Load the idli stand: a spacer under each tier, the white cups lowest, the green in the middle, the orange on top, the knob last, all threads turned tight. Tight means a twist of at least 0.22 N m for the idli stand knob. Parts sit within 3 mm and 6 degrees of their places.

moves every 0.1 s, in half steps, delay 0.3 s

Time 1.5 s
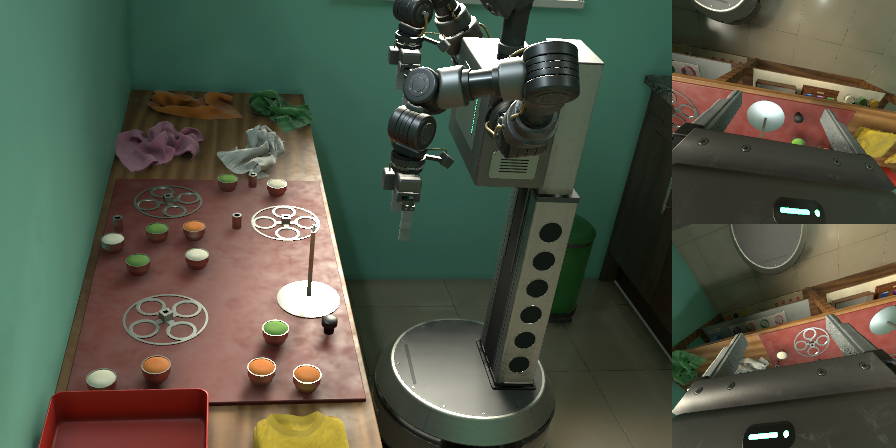C530 R556687737500600500507500400110e558607802 L549714626500600500507500400110e608623615

hold
B500500503
B500500510
B500500521
L502500499 B500500533
L503500497 B500500544
B500500553
L504500499 B500500560
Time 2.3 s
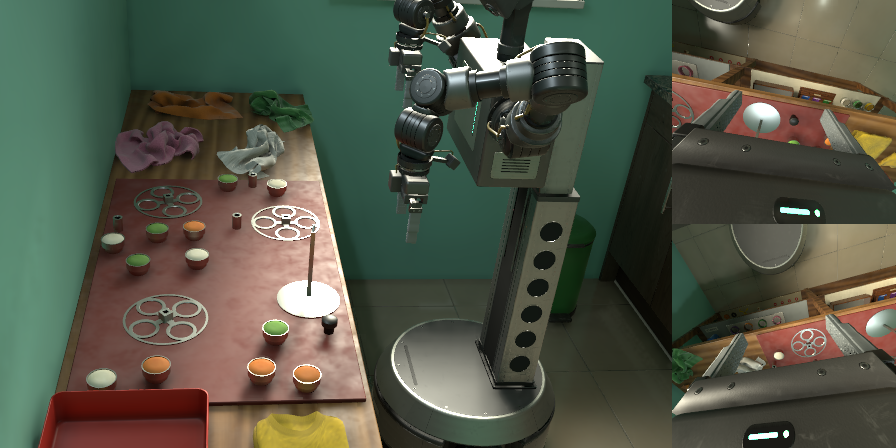C530 R557687733500600500512500401110e555607798 L556714622500600500512500401110e615623614

R502500499 B500500567
B500500574
B500500579
L502500499 B500500582
B500500585
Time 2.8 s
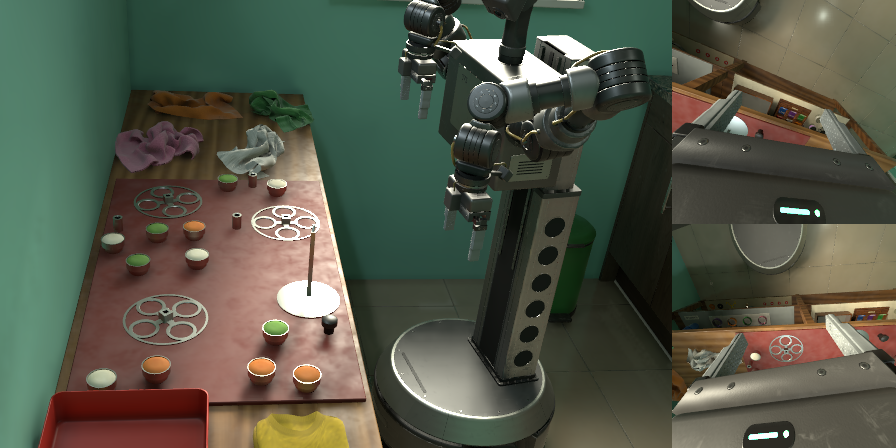C530 R562687718500600500531500405110e549607784 L583714609500600500531500405110e639623612

B500500584
B500500583
B500500581
B500500578
B500500571
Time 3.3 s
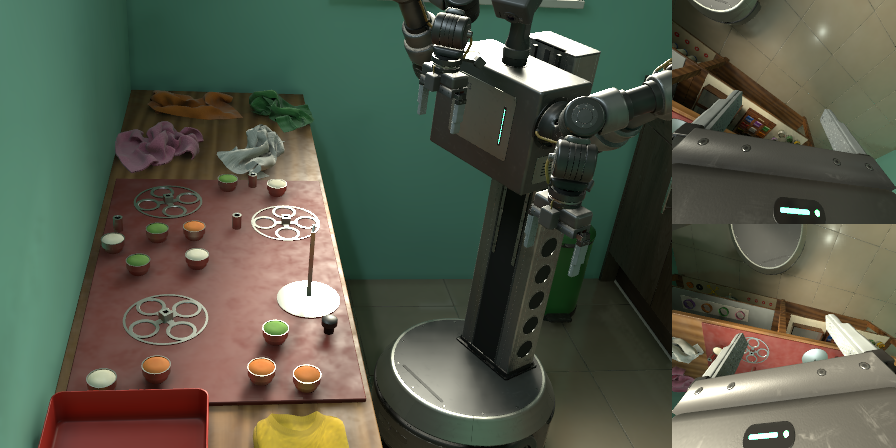C530 R577687697500600500560500420110e543607753 L632714600500600500560500420110e688623623

B500500564
B500500556
B500500548
L498498501 B500500538
B500500528
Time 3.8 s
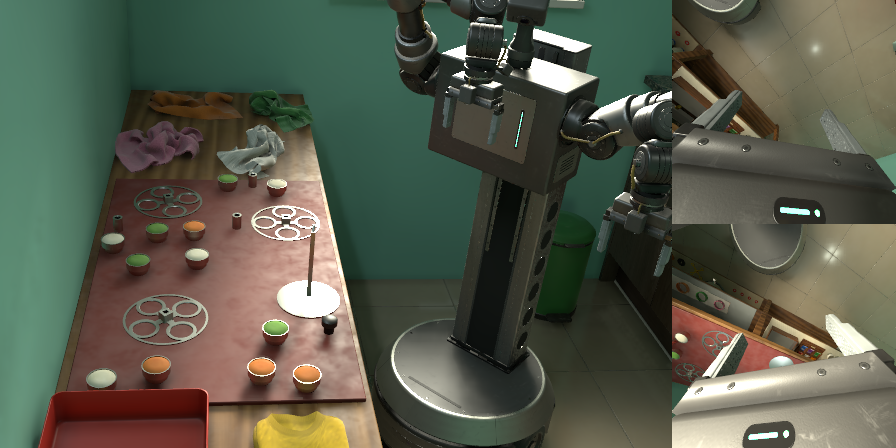C530 R592687685500600500576500436110e545607734 L667714604500600500577500436110e713623637

L496500500 B500500516
R496500501 B501500506
L496500500 B509500500
B521500499
B535500499
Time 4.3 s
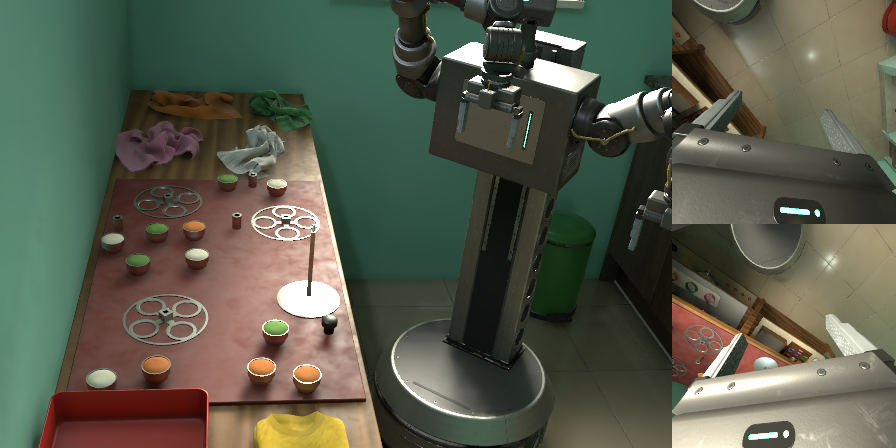C530 R599687681500600500583500444110e548607722 L683714608500600500583500444110e727623648

L495504491 B547500499
B557500499
B563500499
B566500499
B565500499
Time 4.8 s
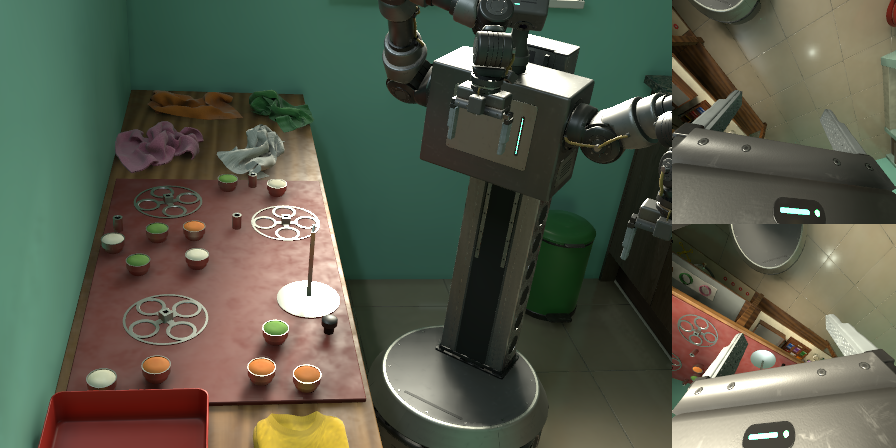C530 R588687666500600500583500444110e538607707 L672714593500600500583500444110e716623632

B561500499
B555500499
B546500499
B535500499
B521500499
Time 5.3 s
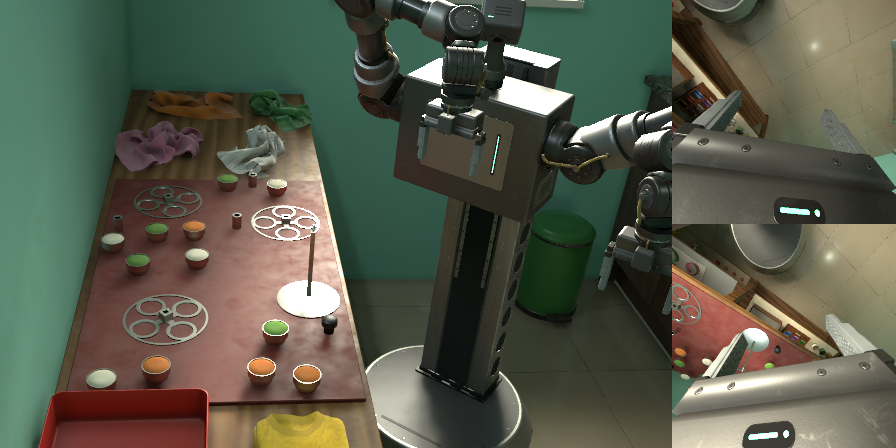C530 R569687639500600500583500444110e519607681 L653714565500600500583500444110e698623605

hold
B501500494
B499500485
B500500474
B500500464
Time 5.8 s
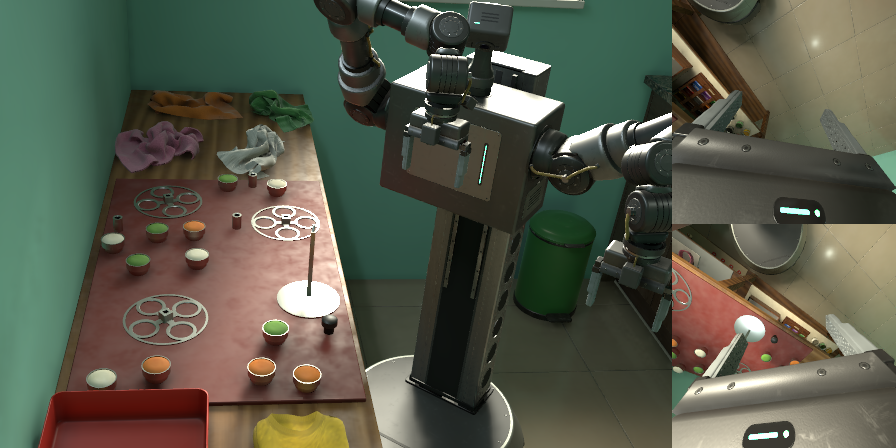C530 R564687631500600500582500443110e514607673 L646714557500600500582500443110e691623596

R493500498 L492500497 B500500455
B500500446
R500498504 B500500439
B500500432
L498500501 B500500426
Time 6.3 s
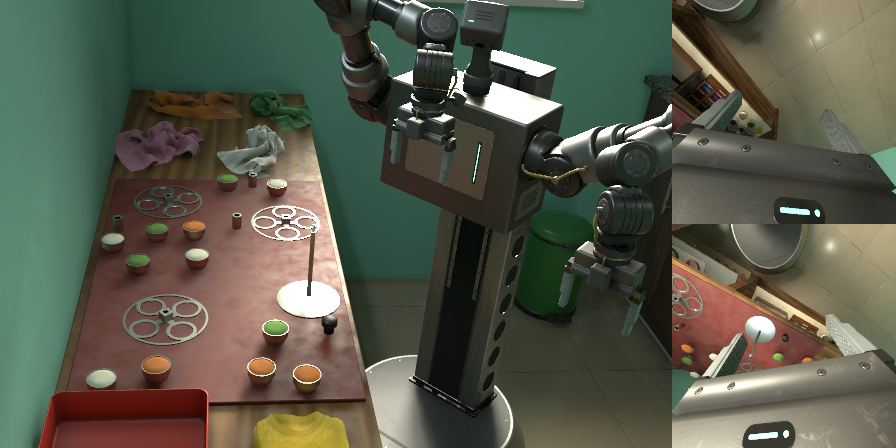C530 R556687635500600500575500434110e511607681 L629714552500600500575500434110e681623588

B500500423
L498500501 B500500419
B500500416
B500500415
B500500414
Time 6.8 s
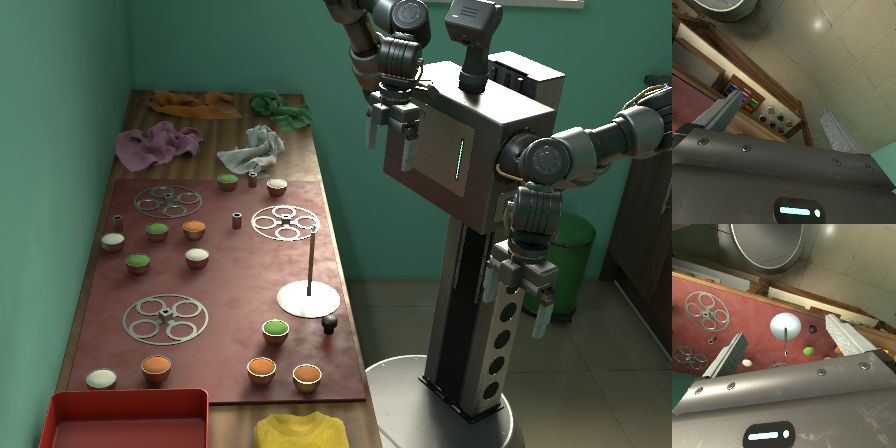C530 R539687651500600500553500415110e509607709 L585714550500600500554500416110e642623569

B500500415
B500500418
B500500423
B500500427
B500500433
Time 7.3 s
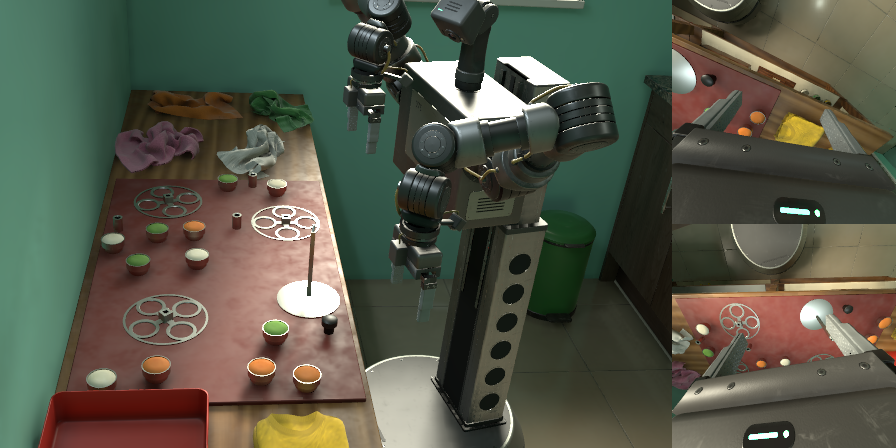C530 R526687671500600500526500403110e515607736 L541714561500600500526500403110e601623562

B500500440
B500500448
B500500457
B500500466
L504500499 B500500476
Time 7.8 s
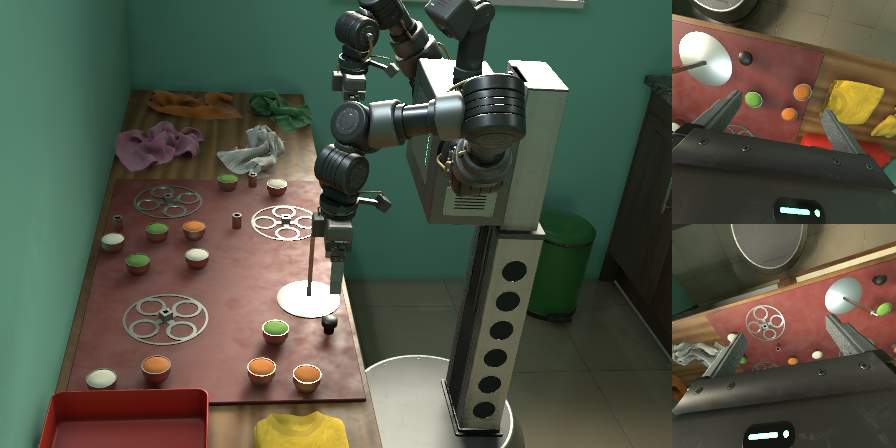C530 R521687689500600500503500400110e526607754 L510714579500600500503500400110e569623565

B500500486
R501500497 L503500497
hold
hold
hold
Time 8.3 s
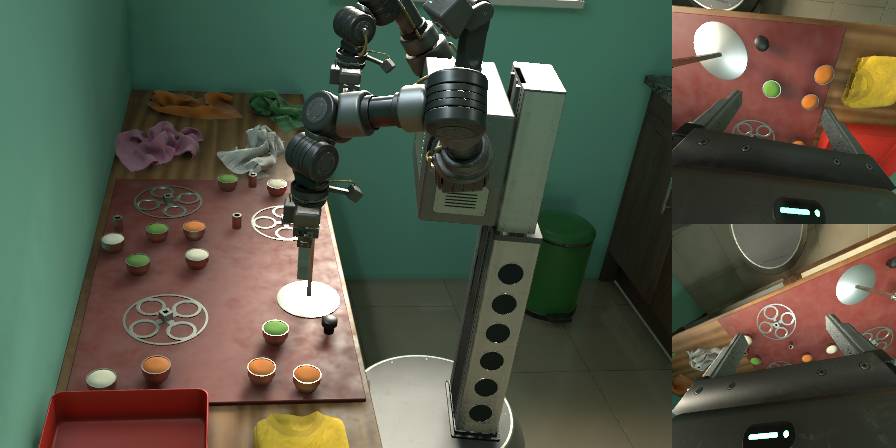C530 R521687695500600500495500400110e530607760 L501714586500600500495500400110e558623568

hold
L501490502
L500478500
L500456500
L500440500
L501428502
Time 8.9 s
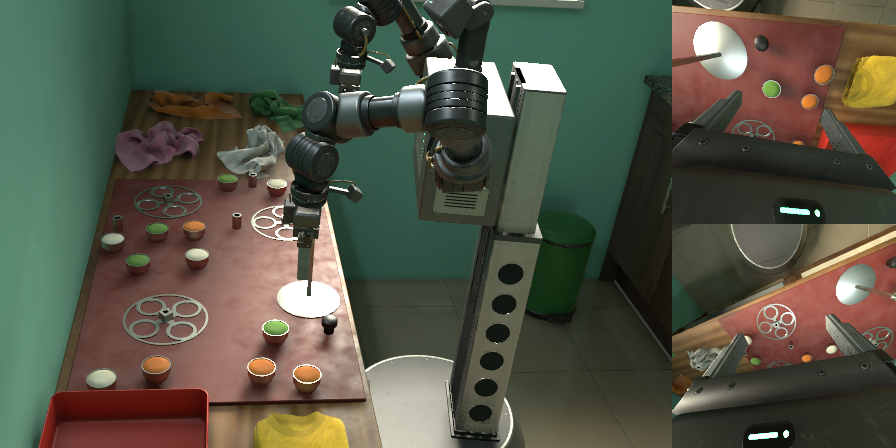C530 R521687695500600500495500400110e530607759 L501713586500600500496500400110e559622568

L501430502
L501446502
L500464500
hold
L499494498
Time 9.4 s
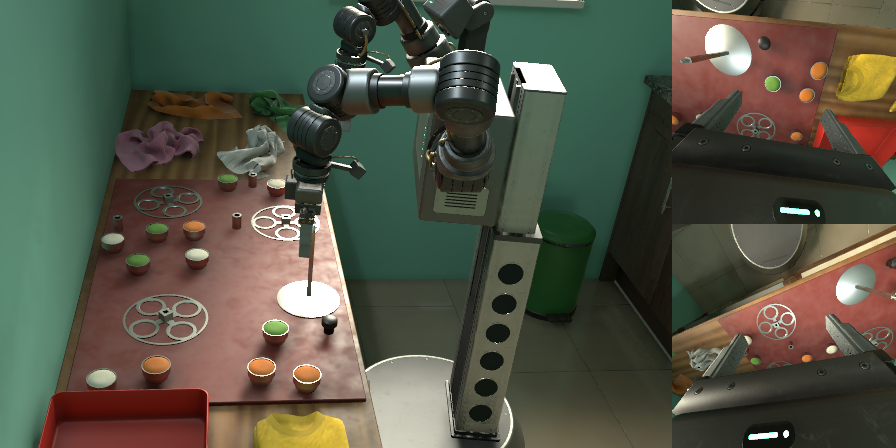C530 R521687695500600500495500400110e530607759 L502700586500600500496500400110e563616573

L500500500
hold
hold
hold
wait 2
L501500497503502501500
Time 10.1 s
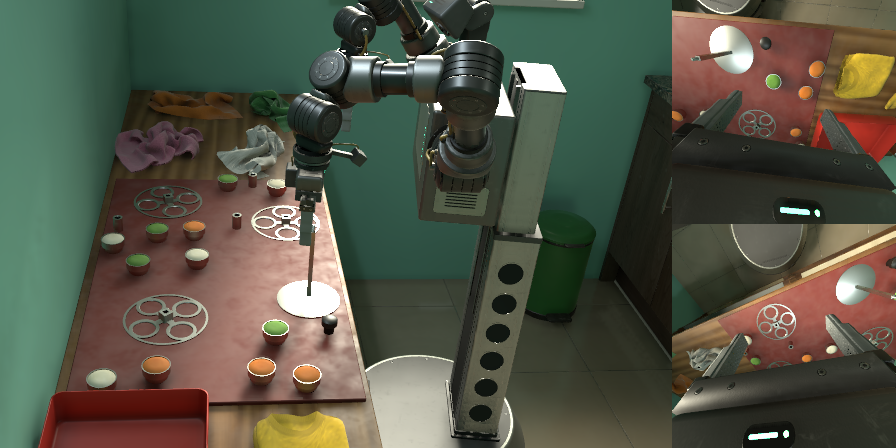C530 R521687695500600500495500400110e530607759 L501695586500600500496500400110e564614575

L500502496504506505500
L499504492507508508500
L500506489511510511500
L499506487514514514500
L498510488515518518500
L494514489516522520500
L489516493517524523500
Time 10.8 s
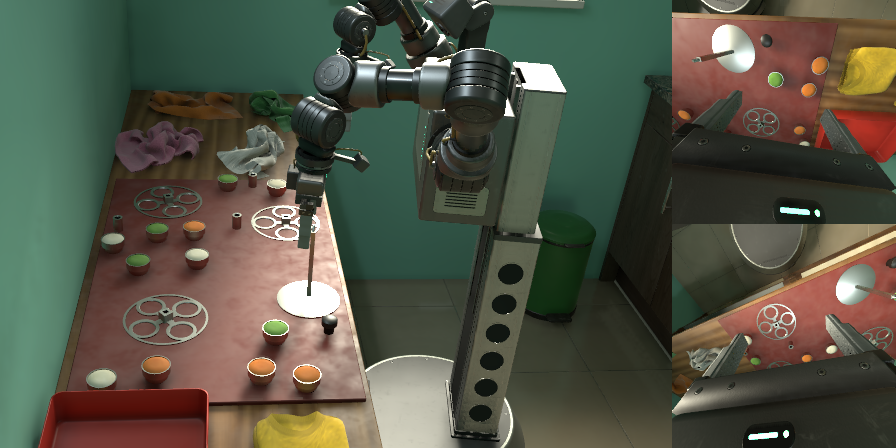C530 R521687695500600500495500400110e530607759 L501696584496600505491504401110e567617571

L484518497517528528500
L480520503518532532500
L474522510520536535500
L467522521519538540500
L459522533519542544500
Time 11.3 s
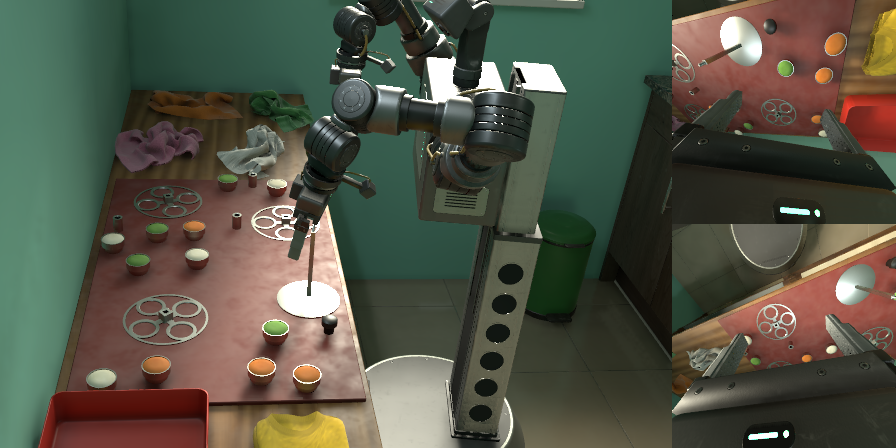C530 R521687695500600500495500400110e530607760 L499700582479595522468515406110e578634557

L449518547516544547500e494620455
L442512561515546550500e475626462
L434506574512548553500e457624471
L432500586509550557500e441618484
L431492599505550558500e427610493
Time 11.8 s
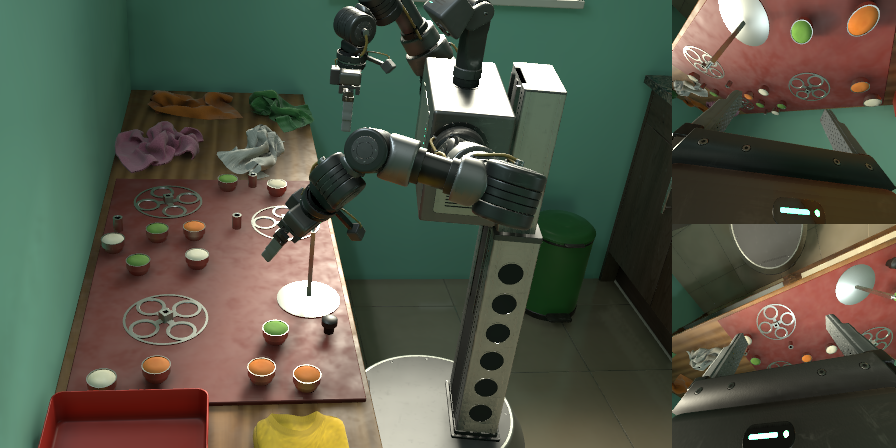C530 R521687695500600500495500400110e530607760 L491705588461581545437512423110e581655547

L431486612502548557500e412598504
L436486618497546555500e401580514
L439486626492544552500e391558524
L446490629486544548500e389538534
L455494630480542544500e383522542
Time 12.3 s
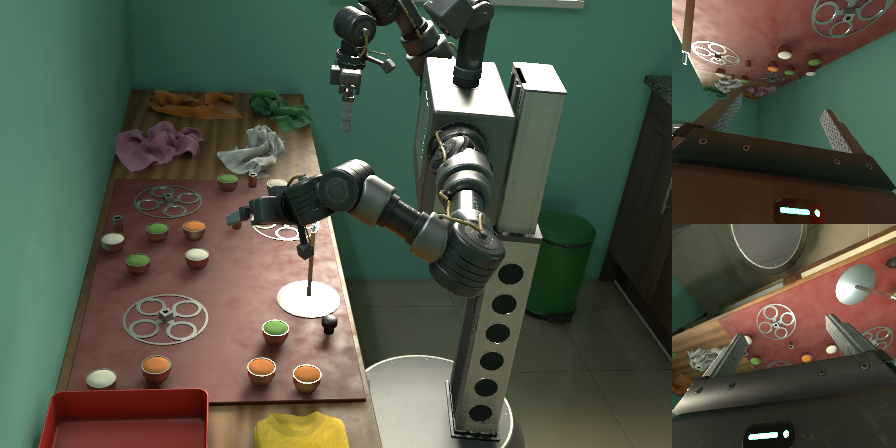C530 R521687695500600500495500400110e530607759 L473704612453555570412477459110e561687545

L463500627473540542500e384500548
L469504621468538540500e388480553
L476508612463536538500e397462556
L481510601457536538500e403446560
L483510592453534539500e412436567
